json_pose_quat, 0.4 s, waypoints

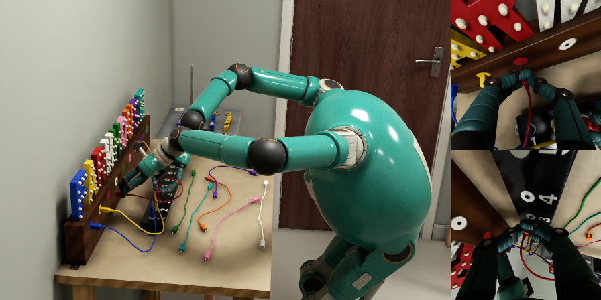R 597 225 916, 32 63 -71, -94 10 -33, 0, tips 0 -10 146, 12 -1 143, -12 11 147. L 684 312 950, 71 4 -70, -26 -91 -31, 0, tips 0 9 145, 12 1 143, -12 -12 147. Base. Camera 277 1858 1744, 7 -92 -39, -100 -9 3
{"right": {"position": [0.597, 0.225, 0.916], "rotation": [0.363, -0.660, 0.648, 0.113], "gripper": 0.000, "thumb": [0.000, -0.010, 0.146], "index": [0.012, -0.001, 0.143], "middle": [-0.012, 0.011, 0.147]}, "left": {"position": [0.684, 0.312, 0.950], "rotation": [0.098, -0.905, 0.182, -0.372], "gripper": 0.000, "thumb": [0.000, 0.009, 0.145], "index": [0.012, 0.001, 0.143], "middle": [-0.012, -0.012, 0.147]}, "base": [0.000, 0.000, 0.000]}

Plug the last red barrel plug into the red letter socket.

{"right": {"position": [0.597, 0.224, 0.906], "thumb": [0.000, 0.005, 0.138], "index": [0.012, -0.005, 0.140], "middle": [-0.012, -0.010, 0.136]}, "left": {"thumb": [0.000, -0.001, 0.140], "index": [0.012, 0.003, 0.142], "middle": [-0.012, 0.005, 0.139]}}
